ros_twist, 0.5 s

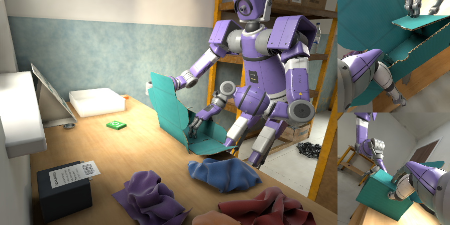R 484 -101 824, 2 72 -69, 2 69 72, 31, tips 15 24 124, 21 70 126, 4 70 125, -12 70 121. L 437 66 752, 4 0 -100, -99 10 -4, 96, tips 15 21 118, 21 -102 125, 3 -111 123, -13 -97 121. Base. Camera 1041 740 1155, -50 -80 -33, -85 53 2

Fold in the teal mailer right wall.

right_twist: {linear: {x: 0.001, y: 0.008, z: -0.007}, angular: {x: -0.49, y: 0.01, z: 0.00}}
right_gripper: {position: 0.031}
right_thumb: {thumb_x: 0.000, thumb_y: 0.000, thumb_z: 0.000}
right_index: {index_x: 0.000, index_y: 0.000, index_z: 0.000}
right_middle: {middle_x: 0.001, middle_y: 0.002, middle_z: 0.001}
right_ring: {ring_x: 0.000, ring_y: 0.000, ring_z: 0.000}
left_twist: {linear: {x: 0.000, y: 0.000, z: 0.000}, angular: {x: 0.00, y: 0.00, z: 0.00}}
left_gripper: {position: 0.096}
left_thumb: {thumb_x: 0.000, thumb_y: 0.000, thumb_z: 0.000}
left_index: {index_x: 0.000, index_y: 0.000, index_z: 0.000}
left_middle: {middle_x: 0.000, middle_y: 0.000, middle_z: 0.000}
left_ring: {ring_x: 0.000, ring_y: 0.000, ring_z: 0.000}
cmd_vel: {linear: {x: 0.000, y: 0.000}, angular: {z: 0.000}}
